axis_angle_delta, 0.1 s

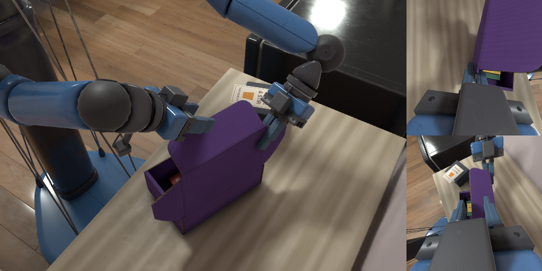R 555 47 298, 12 75 -65, 99 -16 0, 40. L 632 156 182, -12 -71 -70, -98 18 0, 7. Base. Camera 904 -321 857, -43 47 -77, 75 66 -2

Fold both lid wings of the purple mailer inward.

right position: 0.9 -6.4 -0.2; rotation: 0.99 0.01 0.15 0.3
left position: 0.0 -0.1 0.0; rotation: -0.25 -0.35 0.90 0.2; gripper: 0.0
base: 0.0 0.0 0.0
